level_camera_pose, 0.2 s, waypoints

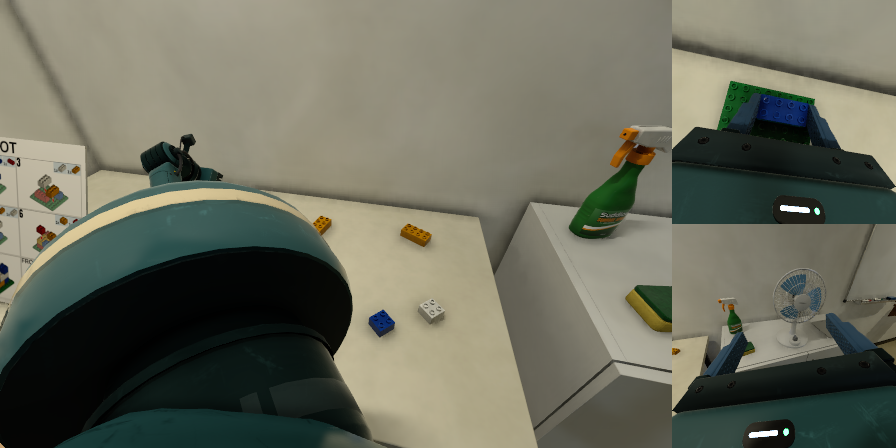R 488 35 -95, 57 7 82, 79 -30 -53, 110. L -329 428 705, 17 74 65, 97 0 -25, 62. Base. Head 62 38. Camera 1195, 0 61 79, 100 0 0
R622509226557507582579470447110 L418607426517574565597500475062 B500500500 E500500

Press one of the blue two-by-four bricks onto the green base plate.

L424607425518575564596499474052
